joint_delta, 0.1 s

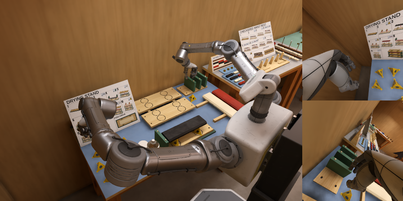R joints 99 53 -117 56 -87 90 -62, 710 -431 159, -1 1 -100, -21 -98 -1, 30, tips 15 27 134, 26 74 136, 6 74 136, -11 43 71. L joints 124 94 -122 99 -98 60 -122, 598 470 283, 0 0 -100, -88 -48 0, 39, tips 14 -23 134, 26 -78 136, 6 -79 135, -10 -43 71. Torso joints 592. Base. Camera -141 785 1085, 57 -54 -62, -70 -72 -1

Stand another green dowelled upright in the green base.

R464487502398491471426500t500500500i500501500r500501500 L500500500500500500500501t500500500r500499500 B500500500
